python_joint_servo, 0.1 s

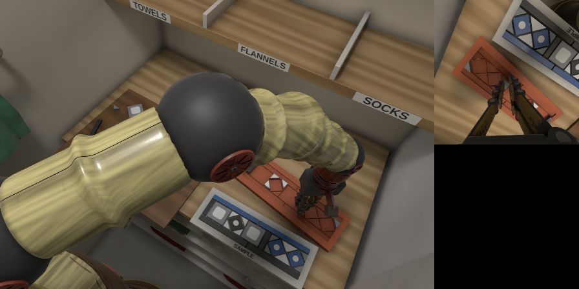R joints 32 40 29 68 1 44 -67, 615 -354 56, 0 2 -100, -56 83 2, 11. Torso joints 263. Base. Camera 193 -290 845, 49 27 -83, 52 -86 3
arm.servo_j([0.551, 0.690, 0.511, 1.179, 0.022, 0.769, -1.164])
arm.gripper.move(0.011)
torso.move(0.263)
base.move(0.000, 0.000, 0.000)

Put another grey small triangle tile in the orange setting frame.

arm.servo_j([0.559, 0.700, 0.510, 1.170, 0.014, 0.762, -1.157])
arm.gripper.move(0.009)
